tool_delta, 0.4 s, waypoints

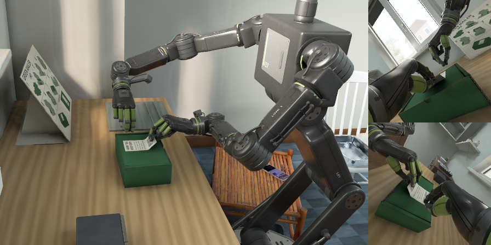R -146 626 1263, 8 95 -30, 24 -31 -92, 0, tips 16 43 123, 24 52 125, 5 48 125, -10 41 60, -21 41 54. L -58 641 1226, -72 66 -22, 63 75 18, 0, tips 16 -44 124, 25 -52 125, 6 -53 124, -10 -43 56, -22 -42 51. Base. Camera 739, 3 42 91, 100 -7 0

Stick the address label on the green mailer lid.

R503548531500500500500t500501500i499498499m500500500r500500500l500500500 L500501499t502463477i493521489m499519488r500500500l500500500 B500500500
